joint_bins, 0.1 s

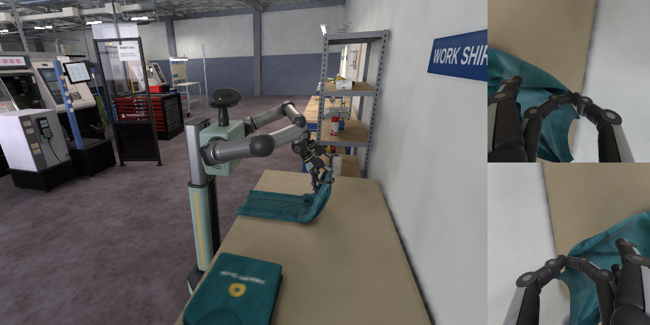R joints 111 31 -99 109 -77 -22 -13, 646 -125 243, 65 -2 -76, -76 2 -65, 0, tips 0 -12 144, 23 78 145, 0 2 141, -23 78 145. L joints 114 27 -104 106 -72 -20 -13, 652 95 240, 65 -1 -76, 76 -1 65, 0, tips 0 11 144, 23 -78 145, 0 -1 141, -23 -86 142. Torso joints 680. Base. Camera 587 -1366 822, -27 89 -36, 96 28 -3

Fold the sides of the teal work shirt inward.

128 129 128 133 126 128 132 0 128 128 128 128 128 128 128 128 128 128 128 128 128 129 128 133 126 127 132 0 128 128 128 128 128 128 128 128 128 128 128 128 128 134 128 128
